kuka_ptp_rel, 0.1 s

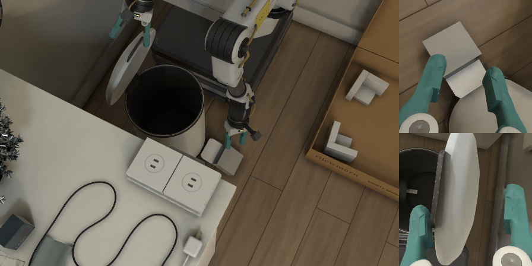R joints -20 -14 6 137 145 -33 26, 393 -85 607, 56 -10 -82, 33 -88 33, 72. L joints -6 75 -9 117 3 -36 -127, 384 234 187, 42 14 -90, 72 -65 23, 38. Torso joints 184. Camera 849 380 1546, -30 -18 -93, -46 89 -2

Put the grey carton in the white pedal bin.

L: PTP_REL {A1 0.66, A2 1.29, A3 1.33, A4 -1.33, A5 1.77, A6 1.21, A7 2.01}
